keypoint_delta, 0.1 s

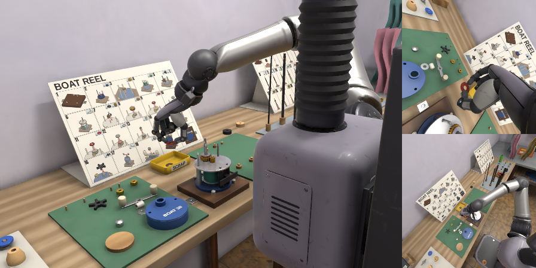R -86 301 752, 5 100 -7, -91 7 41, 10, tips 14 23 91, 15 54 92, 6 37 54, -9 35 48. Base. Camera 429, -2 35 94, 100 5 0

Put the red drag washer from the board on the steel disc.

R549489510486501520501498503t500503498i501495498m500500500r500500500 B500500500
